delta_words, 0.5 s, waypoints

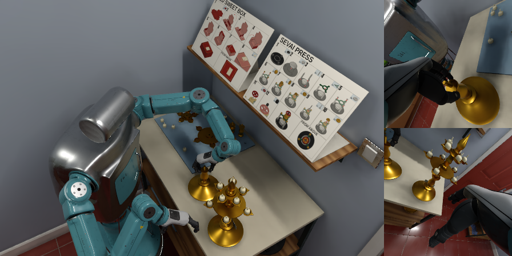R -55 1099 572, 0 100 0, 99 0 12, 96, tips 15 -12 123, 21 106 124, 4 106 125. L 50 1196 918, 0 100 0, 98 0 -18, 32, tips 19 -23 124, 24 -70 126, 5 -69 125. Base. Camera 1347, 0 71 71, 100 1 0

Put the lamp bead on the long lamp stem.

R right 0 L away 1 ccw 58 open 13t497507500i500494500m500493500 B500500500
